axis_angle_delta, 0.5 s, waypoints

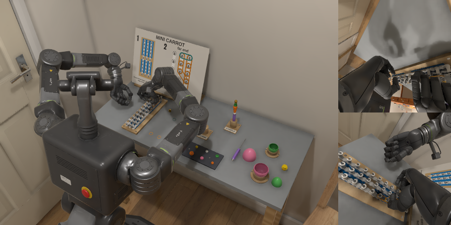R 546 127 34, 0 -3 -100, 1 100 -3, 17, tips 17 25 106, 17 70 108, 7 44 74, -10 40 66, -21 39 60. L 479 187 61, -25 -93 -28, 38 -36 85, 1, tips 18 -35 106, 18 -59 108, 6 -43 74, -10 -40 66, -22 -39 59. Base. Camera -419 -680 1132, 59 42 -69, 54 -84 -5

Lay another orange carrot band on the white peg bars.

right position: 0.6 -0.9 0.8; rotation: 0.99 -0.04 -0.12 4.2; gripper: 1.9; thumb: 0.0 -0.1 0.0; index: 0.0 0.1 0.0; middle: 0.0 0.0 -0.1; ring: 0.0 0.0 0.0; little: 0.0 0.0 0.0
left position: 0.0 0.0 0.0; gripper: 0.1; thumb: 0.0 0.0 0.0; index: 0.0 0.0 -0.1; middle: 0.0 -0.1 -0.1; ring: 0.0 0.0 0.0; little: 0.1 0.0 0.0
